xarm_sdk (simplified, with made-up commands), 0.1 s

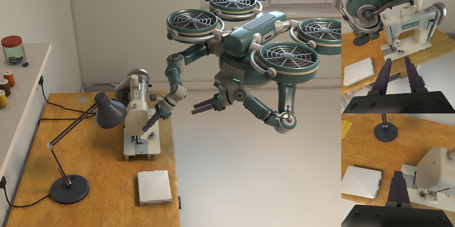R 535 -169 207, 53 -37 -76, -57 -82 0, 0. L 335 -48 268, 40 -76 -52, -89 -46 0, 34. Camera 1572 931 1396, -60 -54 -59, -68 74 0
right.set_servo_cartesian([534.8, -168.5, 207.1, -179.7, -40.1, -35.2])
right.set_gripper_position(0)
left.set_servo_cartesian([334.8, -48.2, 267.6, -179.9, -58.8, -62.6])
left.set_gripper_position(364)

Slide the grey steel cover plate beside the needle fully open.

right.set_servo_cartesian([534.8, -168.5, 189.1, -179.7, -40.0, -35.2])
left.set_servo_cartesian([334.8, -48.2, 249.6, -179.9, -58.8, -62.5])
